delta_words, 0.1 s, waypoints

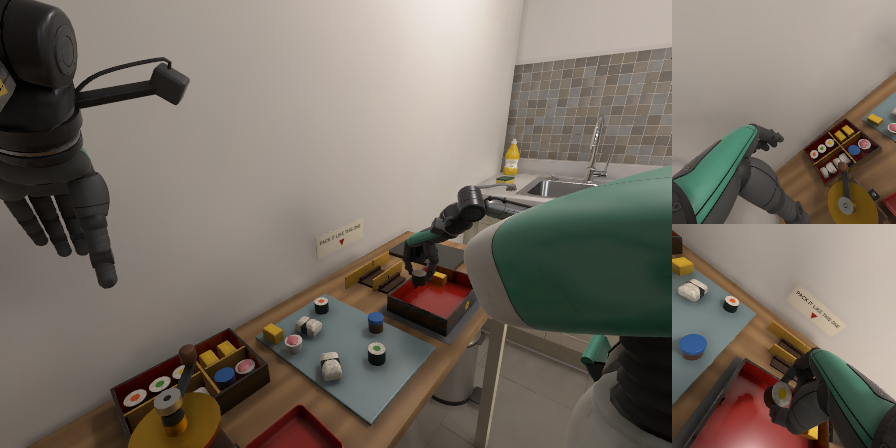R 190 394 699, 0 100 -1, -70 0 71, 18, tips 15 24 124, 15 70 125, 6 44 69, -10 41 61, -22 40 55. L -267 140 312, -1 100 1, 66 1 -75, 96, tips 15 12 123, 21 -106 124, 4 -106 125, -13 -107 122, -28 -104 102. Camera 488, -2 34 94, 100 5 0

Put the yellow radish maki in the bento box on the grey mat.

R right 26 down 7 away 23 ccw 3 close 15t500504499i500496499m500500501r500500500l500500500 L right 0 tipaway 0
